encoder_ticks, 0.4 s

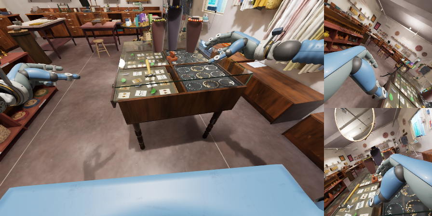R joints 136 70 34 103 25 -12 -47, 757 -345 285, 28 84 -47, 94 -15 29, 116, tips 27 -1 199, 41 139 200, 11 142 200, -18 64 107. L joints 144 2 -33 137 -26 73 94, 660 453 241, 79 -49 -35, -55 -83 -8, 77, tips 27 1 199, 26 -134 200, 11 -70 120, -18 -64 107. Torso joints 216. Camera 99 -8 513, 70 -5 -72, -8 -100 0
3600,2839,2437,3216,2328,1912,1514,116,27,-1,199,41,139,200,11,142,200,-18,64,107,3692,2071,1675,3607,1752,2883,3122,77,27,1,199,26,-134,200,11,-70,120,-18,-64,107,216

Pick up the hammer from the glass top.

3616,2718,2401,3157,2302,1905,1528,88,27,16,198,41,127,200,11,129,200,-18,64,107,3641,2025,1663,3559,1684,2972,3012,53,27,-16,198,30,-113,180,10,-70,120,-18,-64,107,217
